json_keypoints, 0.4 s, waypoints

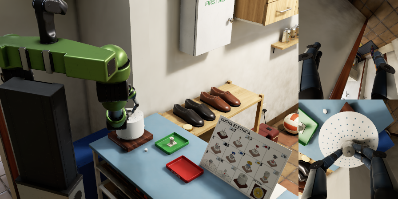R 620 -43 1064, 0 0 -100, -31 95 0, 25, tips 0 -22 146, 12 20 147, -12 20 147. L 532 686 1112, 33 34 -88, -94 6 -33, 126, tips 0 75 145, 12 -74 147, -12 -74 147. Base. Camera -994 -765 2129, 82 30 -49, 34 -94 -2
{"right": {"points": [619.5, -43.8, 1184.5, 627.0, -64.8, 1064.4, 612.8, -21.9, 1064.6], "thumb": [0.0, -22.1, 145.6], "index": [11.5, 19.9, 146.8], "middle": [-11.5, 20.3, 147.0]}, "left": {"points": [492.0, 645.1, 1217.1, 463.3, 690.9, 1087.4, 600.8, 681.8, 1136.1], "thumb": [0.0, 75.2, 145.4], "index": [11.5, -74.1, 146.5], "middle": [-11.5, -74.1, 146.5]}, "base": [0.0, 0.0, 0.000]}

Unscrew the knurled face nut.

{"right": {"points": [619.9, -43.5, 1184.0, 632.7, -47.7, 1064.0, 606.9, -38.4, 1064.0], "thumb": [0.0, -5.8, 139.8], "index": [11.5, 6.9, 142.8], "middle": [-11.5, 7.2, 143.0]}, "left": {"points": [491.8, 644.8, 1217.2, 463.1, 690.7, 1087.5, 600.6, 681.5, 1136.2]}}
